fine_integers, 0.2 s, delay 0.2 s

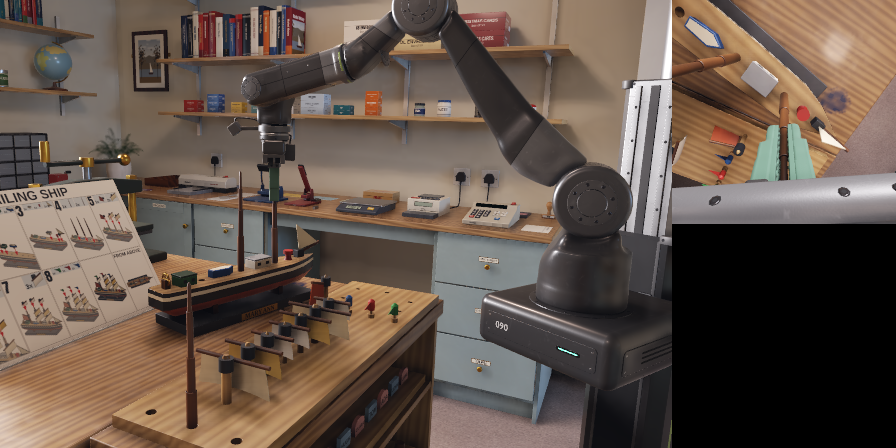R 363 -562 242, 0 0 -100, -48 -88 0, 7. Base. Camera 927 534 403, -55 -82 -18, -83 55 3
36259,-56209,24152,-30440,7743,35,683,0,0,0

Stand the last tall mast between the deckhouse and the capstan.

36260,-56203,23625,-30418,7739,41,2183,16,0,-2
